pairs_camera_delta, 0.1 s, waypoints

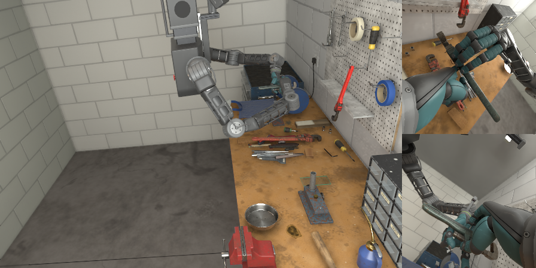R 470 -284 1819, 5 -6 100, -9 -99 -5, 30, tips 15 18 124, 21 63 125, 4 63 125, -12 66 121. L 406 -251 1859, -70 71 -7, -71 -68 17, 0, tips 25 -84 87, 31 -152 85, 5 -40 64, -10 -37 59. Camera 1061, -11 -87 -48

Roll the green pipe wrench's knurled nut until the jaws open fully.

R: position x=+1 y=-1 z=-2 rotation rx=+0.1 ry=+0.0 rz=+0.0 grip=-14 thumb thumb_x=+3 thumb_y=+33 thumb_z=-9 index index_x=-1 index_y=-15 index_z=-6 middle middle_x=+1 middle_y=-8 middle_z=-4 ring ring_x=+0 ring_y=-3 ring_z=-1 | L: position x=+0 y=-4 z=-8 rotation rx=+0.0 ry=+0.4 rz=-0.8 thumb thumb_x=+0 thumb_y=+0 thumb_z=+0 index index_x=-4 index_y=+4 index_z=+7 middle middle_x=+0 middle_y=+0 middle_z=+0 ring ring_x=+0 ring_y=+0 ring_z=+0
